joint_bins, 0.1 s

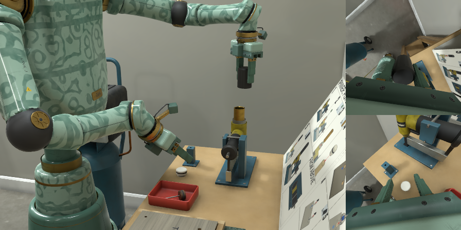R joints 33 29 -75 104 29 -51 -138, 394 6 865, 45 54 -71, 77 -63 1, 56. L joints 71 43 -67 79 111 -116 116, 532 306 1028, -1 0 -100, 71 -70 -1, 46. Torso joints 428. Base. Camera 701 -1023 1337, -29 91 -31, 96 29 -3

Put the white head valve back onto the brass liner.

127 128 128 127 126 129 128 130 128 128 128 128 128 128 128 84 128 128 128 128
